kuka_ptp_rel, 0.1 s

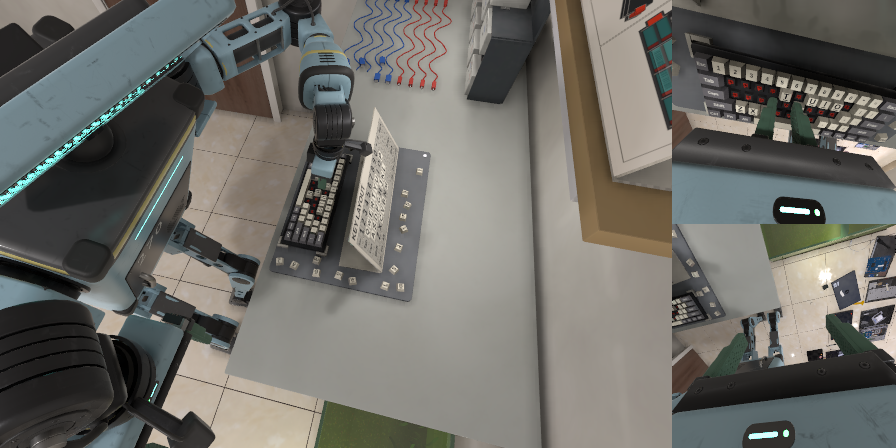R joints 19 136 37 120 141 -85 46, 344 -262 335, 0 0 -100, 0 -100 0, 110. L joints 117 60 -98 128 93 -87 68, 369 252 56, -13 0 -99, 1 -100 0, 21. Torso joints 414. Base. Camera 530 -233 770, -12 46 -88, 97 24 -1

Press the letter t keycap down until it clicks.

L: GRIP(0.1)
